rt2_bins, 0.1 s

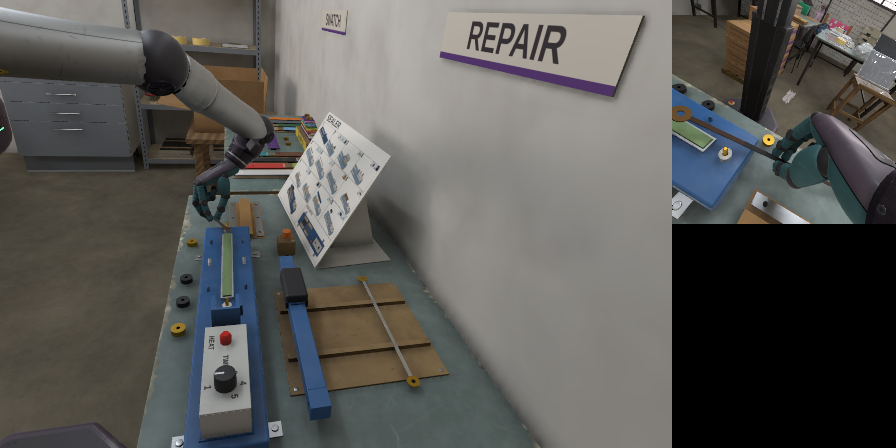R 449 293 64, -3 -28 -96, -99 -9 6, 3, tips 15 36 124, 24 53 126, 6 55 125, -10 41 63, -21 40 57. Base. Camera 497 -621 511, 25 86 -45, 97 -24 8

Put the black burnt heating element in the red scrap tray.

0 128 128 131 128 128 128 255 128 128 128 128 128 128 128 128 128 128 128 128 128 128 128 128 128 128
